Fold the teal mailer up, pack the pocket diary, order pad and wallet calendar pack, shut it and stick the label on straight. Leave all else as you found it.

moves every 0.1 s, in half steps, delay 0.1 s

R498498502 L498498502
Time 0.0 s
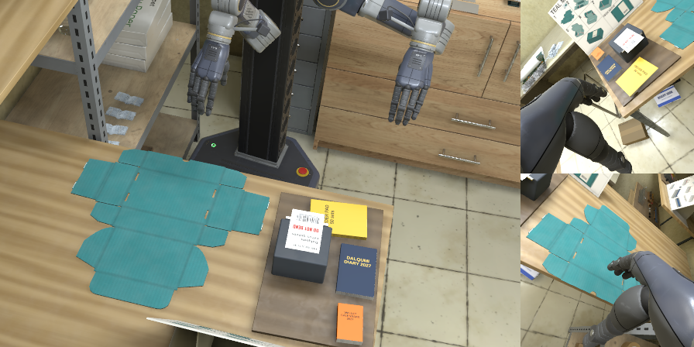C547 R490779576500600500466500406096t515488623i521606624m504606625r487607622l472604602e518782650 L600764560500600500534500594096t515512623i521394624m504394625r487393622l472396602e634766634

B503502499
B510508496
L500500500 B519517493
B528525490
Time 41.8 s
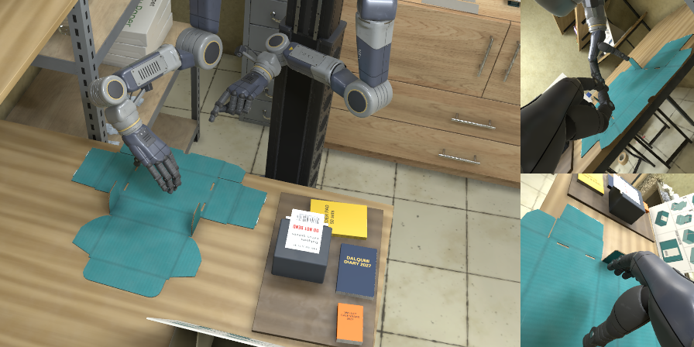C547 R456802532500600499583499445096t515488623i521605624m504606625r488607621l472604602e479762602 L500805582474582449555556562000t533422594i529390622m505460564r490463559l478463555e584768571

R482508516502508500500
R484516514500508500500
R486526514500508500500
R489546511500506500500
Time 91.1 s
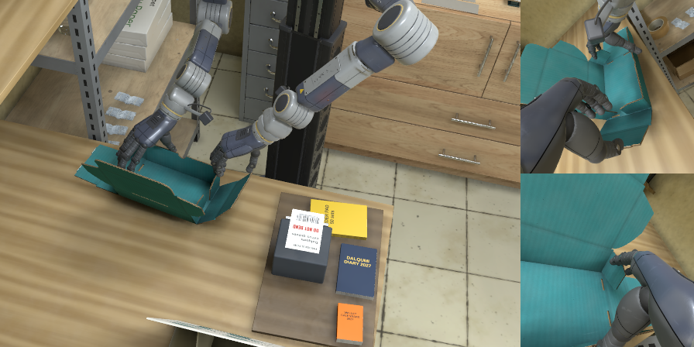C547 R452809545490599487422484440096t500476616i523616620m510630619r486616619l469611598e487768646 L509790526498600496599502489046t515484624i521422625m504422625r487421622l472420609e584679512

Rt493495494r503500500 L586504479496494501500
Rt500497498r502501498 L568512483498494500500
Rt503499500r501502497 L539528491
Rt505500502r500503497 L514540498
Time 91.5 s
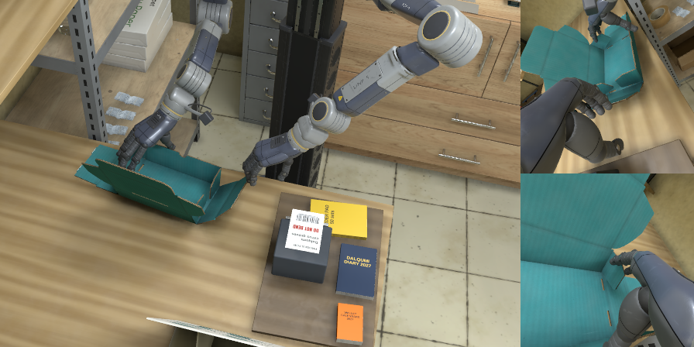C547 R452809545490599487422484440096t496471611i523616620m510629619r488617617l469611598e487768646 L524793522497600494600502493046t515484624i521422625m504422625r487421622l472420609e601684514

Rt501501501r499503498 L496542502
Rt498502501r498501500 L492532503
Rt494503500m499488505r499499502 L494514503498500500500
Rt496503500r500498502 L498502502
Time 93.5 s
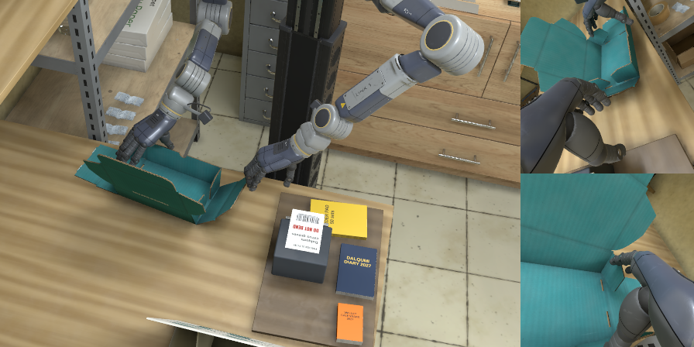C547 R451808545491599488422485440096t493473611i523616620m509623622r487618617l469611598e487769646 L524793522497600493600502493063t515492624i521414625m504414625r487414622l472411609e601684515

R498468502t507499502m499494503r500499501 L447476513504508498500
R496462501502498498500m500496502 L422490518504510498500
R494464497502494498500m500498501 L406496522504510498500
R487474496506486497500 L400498523504512499500
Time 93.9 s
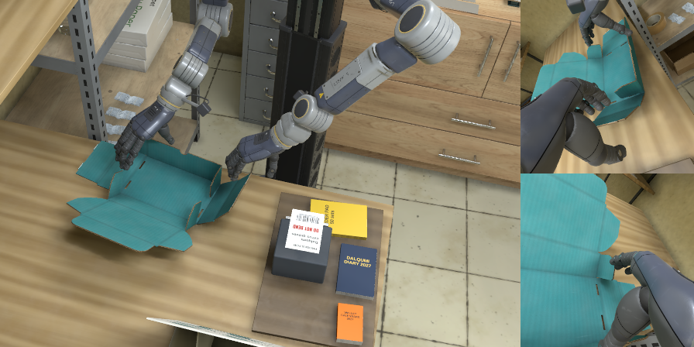C547 R451800544493599489423487438096t500473614i522616620m508617625r487617618l469611598e487769643 L509789525499600497599500486064t515493624i521414625m504414625r487414622l473411609e581678513

R481484494509478495500 L400498525504512499500
R477490491511468493500 L408500524502510500500
R470492488513458490500 L424504520502508500500
R466492486511456491500 L446508517502506500500
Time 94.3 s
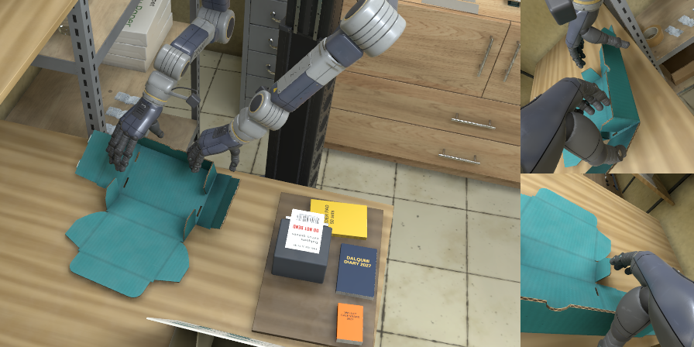C547 R446798542500600497439498421096t500473614i522616620m508616625r487617618l469611598e488770635 L488790530500600499598500478064t515493624i521414625m504414625r487414622l473411609e559677516

R470492488509462491500 L465510511
R479494493507470493500 L479514507
R487494496503480496500 L485514506500500500500
R494496499502488498500 L485514508
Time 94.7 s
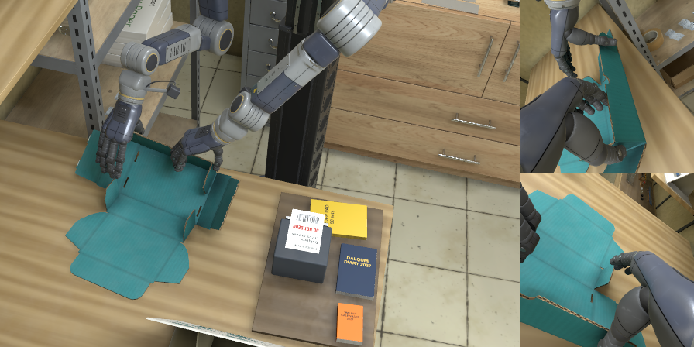C547 R440797540506600503459505409096t500473614i522616620m508616625r487617618l469611598e486769625 L482793532500600500597500477064t515493624i521414625m504414625r487414622l473411609e552679518

L485516508
L485518508
L485520506
L487520506
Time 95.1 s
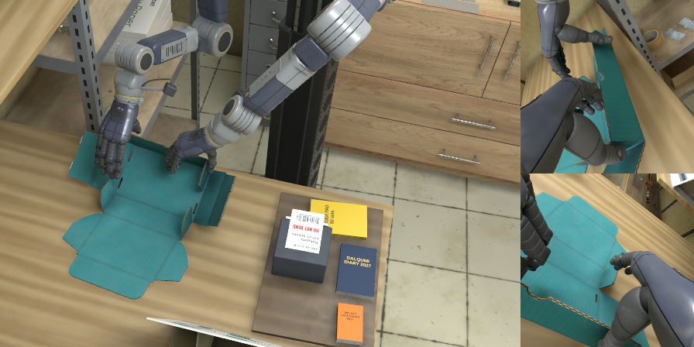C547 R440796540506600504461506408096t500473614i522616620m508616625r487617618l469611598e486769624 L478797533500600500597500477064t515493624i521414625m504414625r487414622l473411609e548684519

L489520506
L491522505
L491526505
L490536503
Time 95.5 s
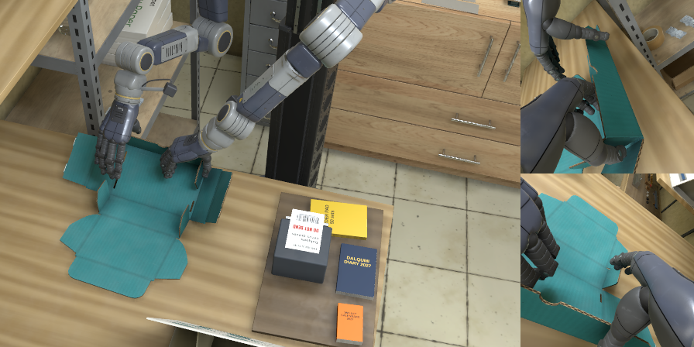C547 R440796540506600504461506408096t500473614i522616620m508616625r487617618l469611598e486769624 L475802534500600500597500477064t515493624i521414625m504414625r487414622l473411609e545689519

L494558503
L497570504
L501564504
L502550502
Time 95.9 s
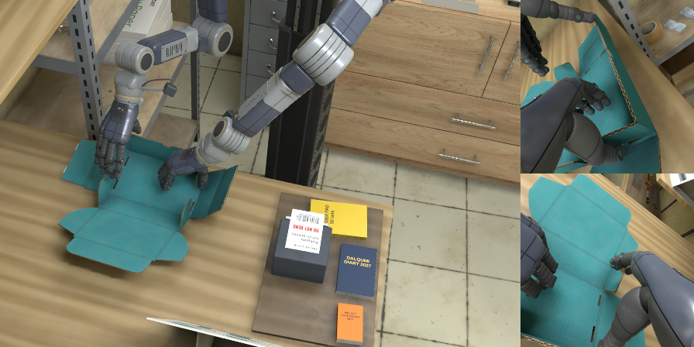C547 R440797540506600504461506408096t500473614i522616620m508616625r487617618l469611598e486769624 L474816534501600500597500477064t515493624i521414625m504414625r487414622l473411609e544702520

L502534500
L502526502
L506530501
L508534501500502500500
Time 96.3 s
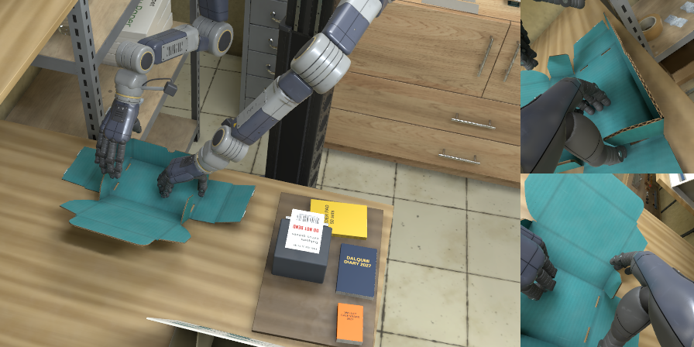C547 R440796541506600503461505408096t500473614i522616620m508616625r487617618l469611598e486769624 L473820534499600500597501477065t516494624i521415625m504415625r487414622l473411609e543707521

L508534501t499498501
Li500499500
Lt498497501m499498501
Li500498500m499497501
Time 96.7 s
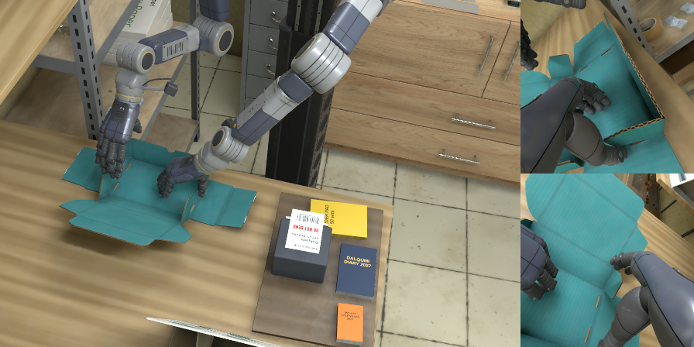C547 R440796541506600503461506408096t500473614i522616620m508616625r487617618l469611598e486769624 L473820534500600500597500477065t516495624i521415625m504415624r487414622l473411609e543707522

L508530501t498496501i500497501
L508520501i500497501m499496502
L504508501t498495500
L500498498t498499500i500499500m500498501
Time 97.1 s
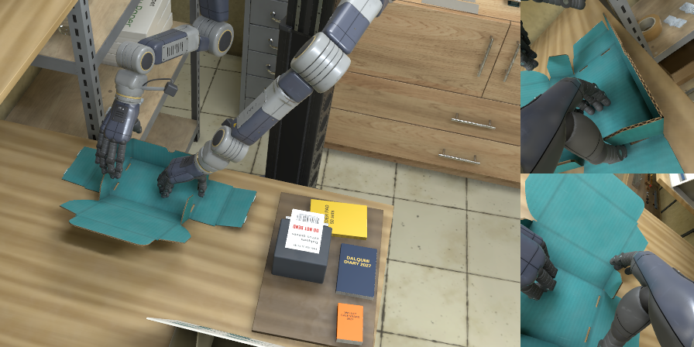C547 R440797540506600504461506408096t500473614i522616620m508616625r487617618l469611598e486769624 L473819534500600500597500476064t516493625i521414626m504414625r487414622l473411609e543706521

L493490495500498500500t499495500i500503500m500501500
L487486490t501490499i500508499m500503499
L481486496498496500500t501487499i500508500m500505499
L477490509498490500500t500504500i500497500m500499500
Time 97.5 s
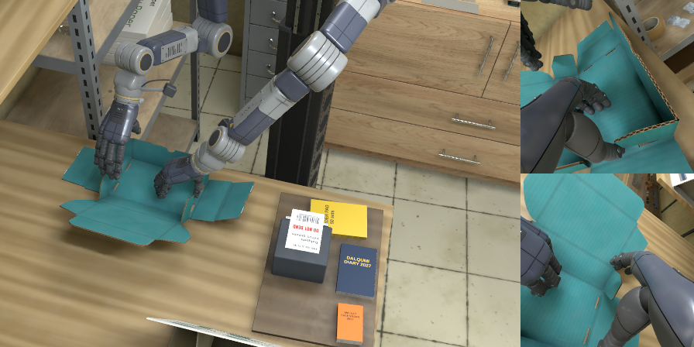C547 R440796540506600504461506408096t500473614i522616620m508616625r487617618l469611598e486769624 L470818532500600500598500478050t515484624i521420625m504417625r487414622l473411609e541704522

L479498521500488500500
L491506527500492500500t500510500
L501514524500494502500
L504522512
